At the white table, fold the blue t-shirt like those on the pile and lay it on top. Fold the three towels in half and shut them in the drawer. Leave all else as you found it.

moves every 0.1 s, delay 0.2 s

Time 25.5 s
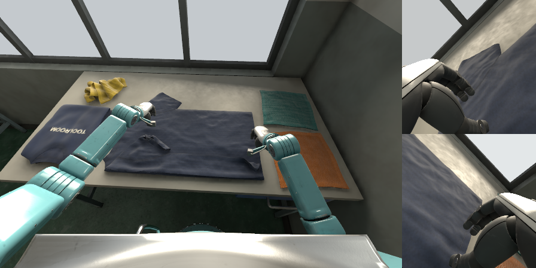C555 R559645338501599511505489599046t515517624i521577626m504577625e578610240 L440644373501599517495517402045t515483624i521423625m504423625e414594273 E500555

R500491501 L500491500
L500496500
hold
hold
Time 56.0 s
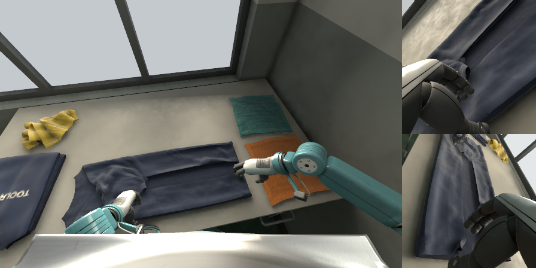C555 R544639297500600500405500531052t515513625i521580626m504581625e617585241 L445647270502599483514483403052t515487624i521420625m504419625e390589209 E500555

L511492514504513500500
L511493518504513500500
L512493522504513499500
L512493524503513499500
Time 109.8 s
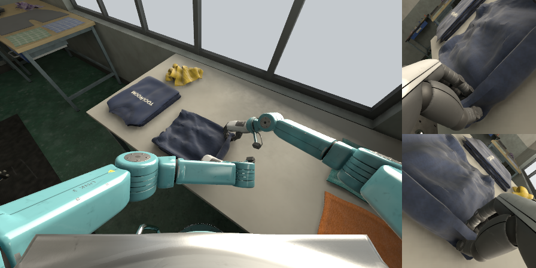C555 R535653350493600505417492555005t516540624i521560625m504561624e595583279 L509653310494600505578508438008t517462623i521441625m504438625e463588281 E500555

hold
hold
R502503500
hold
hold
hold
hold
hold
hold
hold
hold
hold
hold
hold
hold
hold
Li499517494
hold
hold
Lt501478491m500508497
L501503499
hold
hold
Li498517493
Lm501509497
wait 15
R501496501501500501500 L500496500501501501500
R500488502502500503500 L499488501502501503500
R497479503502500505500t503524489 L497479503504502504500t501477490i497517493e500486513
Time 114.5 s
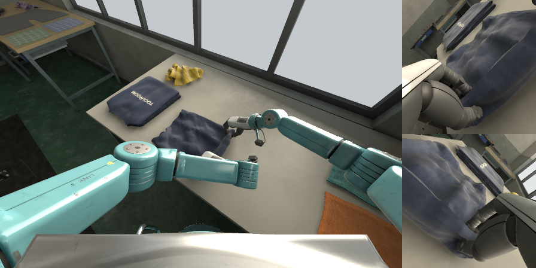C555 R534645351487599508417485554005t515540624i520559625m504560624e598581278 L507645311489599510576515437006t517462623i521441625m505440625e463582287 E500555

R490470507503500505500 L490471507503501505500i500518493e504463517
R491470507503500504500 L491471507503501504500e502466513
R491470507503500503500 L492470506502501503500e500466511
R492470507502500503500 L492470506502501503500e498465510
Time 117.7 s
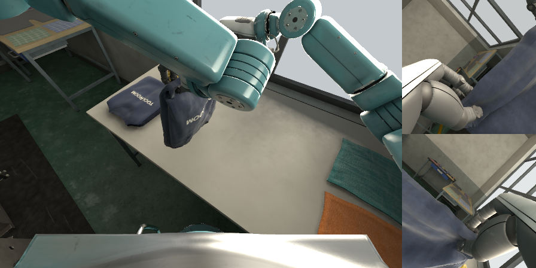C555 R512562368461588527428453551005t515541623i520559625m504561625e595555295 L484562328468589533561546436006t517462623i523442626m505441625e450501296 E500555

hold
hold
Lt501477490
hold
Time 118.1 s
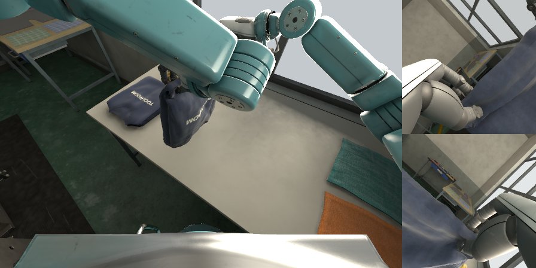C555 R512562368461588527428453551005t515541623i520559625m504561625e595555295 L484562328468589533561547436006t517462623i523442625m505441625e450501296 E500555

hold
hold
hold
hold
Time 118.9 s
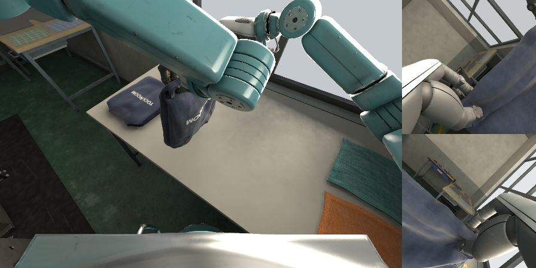C555 R512562368462588527428453551005t515541623i520559625m504561625e595555295 L484562328468589533561547436006t517462623i523442625m505441625e450501296 E500555

hold
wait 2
R502498496500503500500 L497497500500503500500e496492496
R504495492500506500500 L495495499500506500500e490487494
R507492487500508499500 L492492498500509500500e483485493
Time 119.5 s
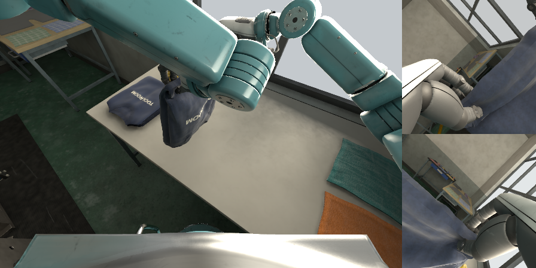C555 R512562368462588527428453551005t515541623i520559625m504561625e595555295 L484562328468589533561547436006t517462623i523442625m505441625e450501296 E500555

R508491484499510499500 L491491498500512499500
R508492483499511499500 L491492499499513499500
R508493483499511499500 L493493499499512499500
R508494482499512499500 L494494499499511500500
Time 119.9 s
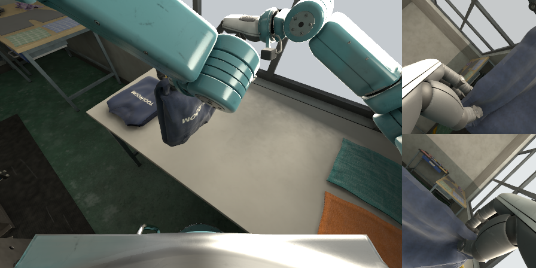C555 R515560363466589531434454559005t515541623i520559625m504561625e600554292 L481559328473589537553546429006t517462623i523442625m505441625e444495293 E500555

R508494482499512500500 L495494499500511500500
R507495482499512500500 L496495499500511500500
R507495482499513499500 L496496499499511500500
R506496482499513499500 L496496500499511500500
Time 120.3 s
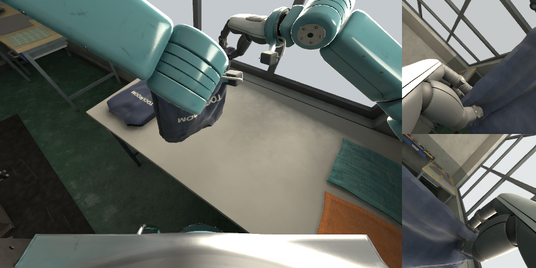C555 R519557355472589535445455570005t514541623i520559625m504561625e604554289 L479557327480589540540545420006t517462623i523442625m505441625e434492291 E500555

R506496482500513500500 L496496500500511499500
R505496482500513500500 L496496500500511499500
R504496482499513499500 L497496501499512500500
R503496482498512499500e493492507 L497497502499512500500e477499491
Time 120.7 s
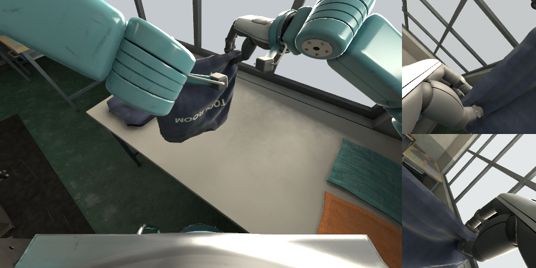C555 R522555348480590539459456580004t514541623i520559625m504561625e605553289 L478555327487590542526544414006t518462623i523442625m505441625e425491289 E500555

R503497482499512500500e492492507 L497497502499512500500
R503497482499513500500 L498497502499512500500
R502497482499513499500 L498496503499513500500
R501497482498513499500 L498497503499513500500
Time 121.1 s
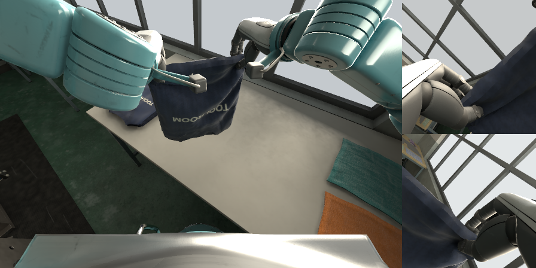C555 R524554340487590541474457587004t514541623i520559625m504561625e603551291 L477554328495590543511543410006t518462624i523442625m505441625e415491285 E500555

R501498483498512499500e485487511 L498497503499513500500i497518493
R500498486499510499500e489484509 L499498503499510500500
R500499490499507500500e492487506 L499498503499507500500
R500500495 Lt500476490m500507497
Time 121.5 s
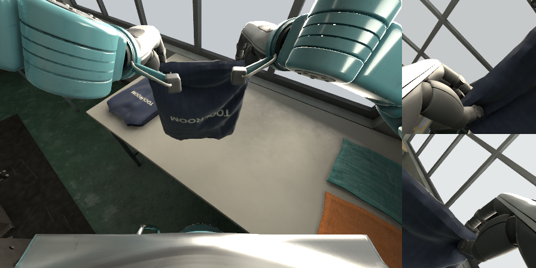C555 R525552332496591541491459591004t514541623i520559625m504561625e597547296 L476552329503591541493542409006t518462623i522442625m505441625e404495282 E500555

L500500500500501499500
R501500500500500499500
hold
Li501519492m500507497
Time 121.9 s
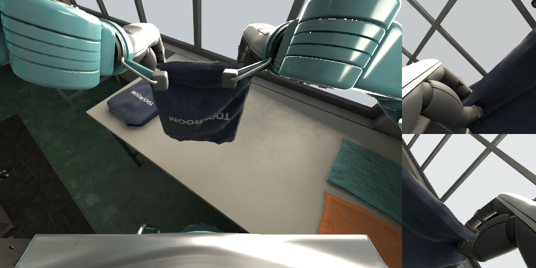C555 R525552330498591541497459591004t513541623i520559625m504561625e594544297 L476552330506591540487541410005t518462624i519442626m504442625e400496280 E500555

hold
B501503499
Lt500475489 B501508496
B502514493
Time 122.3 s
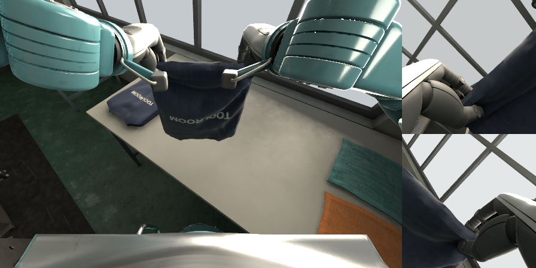C555 R525552330499591541496459591004t513541623i520559625m504561625e594544297 L476552330506591541488541410005t519462624i523443626m504442625e400496280 E500555

B503520491
B503526488
B504532486
B505537483
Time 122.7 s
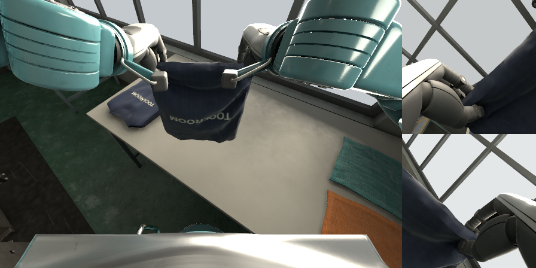C555 R525552330499591541496459591004t513541623i520559625m504561625e594544297 L476552330506591541488541410005t519463624i524443626m504442625e400496280 E500555

B506542481
L499500501 B507547479
B507551477
B508555474
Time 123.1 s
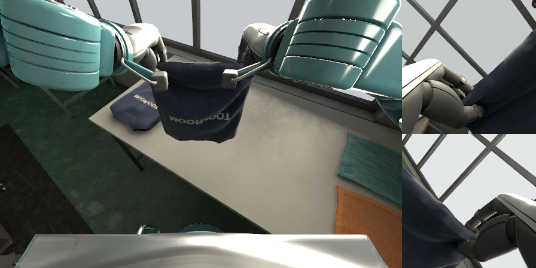C555 R525552330499591541496459591004t513541623i520559625m504561625e594544297 L476552330506591541488541410005t519463624i524443626m504442625e400496280 E500555

B509558473
B509562472
B510565470
R499499500 B510567469
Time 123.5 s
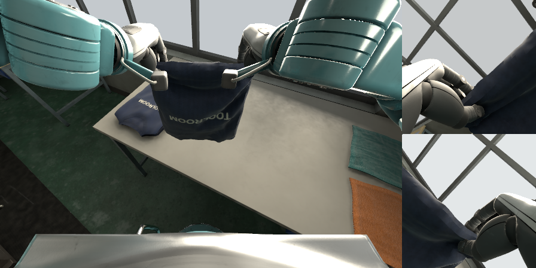C555 R525552330499591541496459591004t513541623i520559625m504561625e594544297 L476552330506591541488541410005t520463624i524443626m504442625e400496280 E500555

B510568468
B511570468
B511571467
B511571467
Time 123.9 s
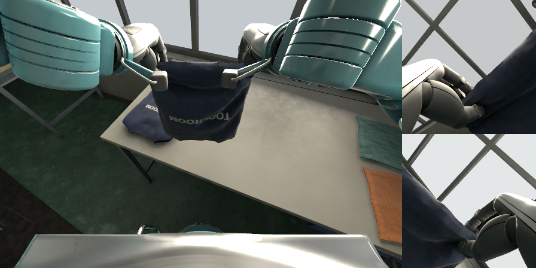C555 R525552330499591541496459591004t513541623i520559625m504561625e594544297 L476552330506591541488541410005t520463624i524443626m504442625e400496280 E500555

B511571467
B511571468
B511570468
B510568469
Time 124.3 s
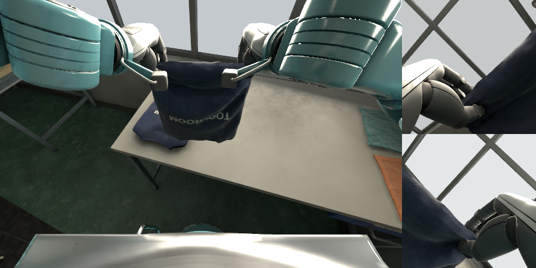C555 R525552330499591541496459591004t513541623i520559625m504561625e594544297 L476552330506591541488541410005t520462624i524443626m504442625e400496280 E500555

B510565470
B509562471
B509560472
B508556474
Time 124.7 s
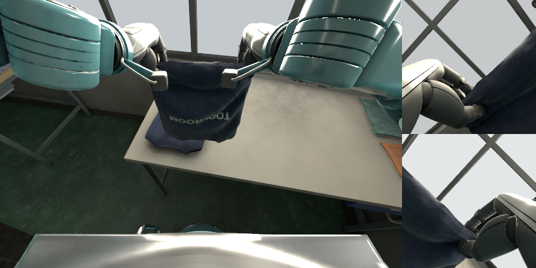C555 R525552330499591541496459591004t513541623i520559625m504561625e595544297 L476552330506591541488541410005t520462624i524443626m504442625e401496280 E500555

B508552476
B507548478
B506544480
B505538483
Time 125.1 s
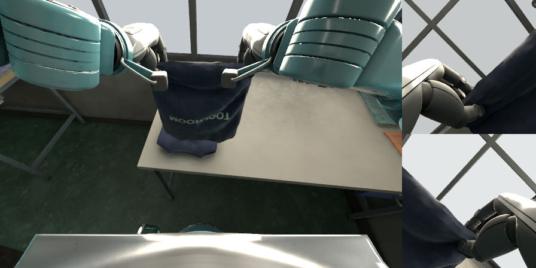C555 R525552330499591541496459591004t513541623i520559625m504561625e595544297 L476552330506591541488541410005t520462624i524443626m504442625e401496280 E500555

B505533485
B504528487
B503522490
B502516493
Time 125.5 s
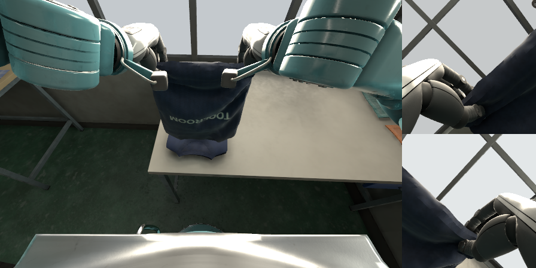C555 R525552330499591541496459591004t513541623i520559625m504561625e595544297 L476552330506591541488541410005t520462624i524443626m504442625e401496280 E500555

B501510495
hold
hold
hold
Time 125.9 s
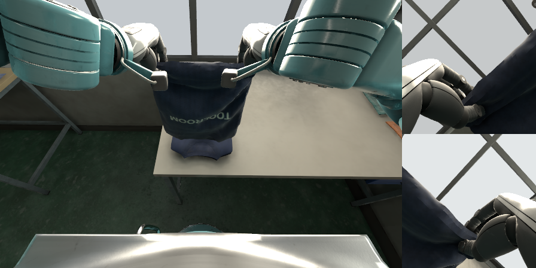C555 R525552330499591541496459591004t513541623i520559625m504561625e595544297 L476552330506591541488541410005t520462624i524443626m504442625e401496280 E500555

hold
hold
hold
hold
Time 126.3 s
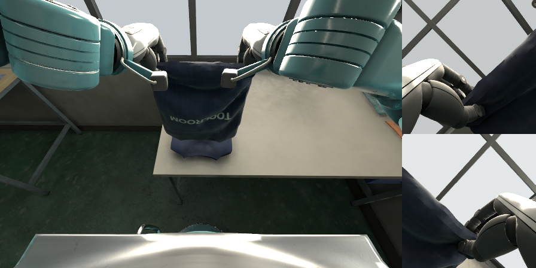C555 R525552330499591541496459591004t513541623i520559625m504561625e594544297 L476552330506591541488541410005t520462624i524443626m504442625e400496280 E500555

hold
hold
hold
hold
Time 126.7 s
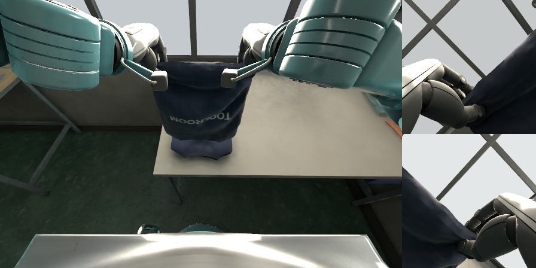C555 R525552330499591541496459591004t513541623i520559625m504561625e594544297 L476552330506591541488541410005t520462624i524443626m504442625e400496280 E500555

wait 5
R500500496 L500500497499501500500
R499500491499501500500e499493502 L500500493
R499499486497502500500e498486503 L499499489498501501500
R499499483497502500500e498481502 L499499486497502501500
R499499482497502500500e499476501 L499500485497503501500
